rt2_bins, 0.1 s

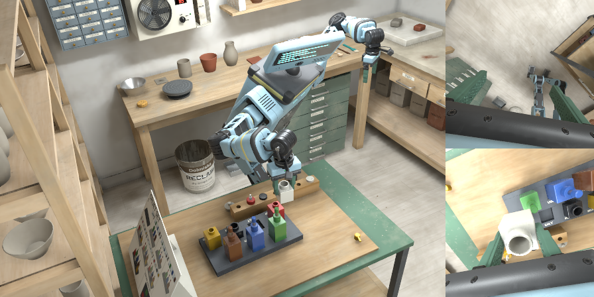R 411 -594 259, -1 0 -100, -59 -81 0, 51. L 367 364 278, 0 0 -100, 0 -100 0, 110. Base. Camera 966 -1540 1238, -54 62 -58, 80 60 -10

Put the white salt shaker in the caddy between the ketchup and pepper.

0 124 127 130 128 128 115 158 128 128 128 128 128 128 0 128 128 128
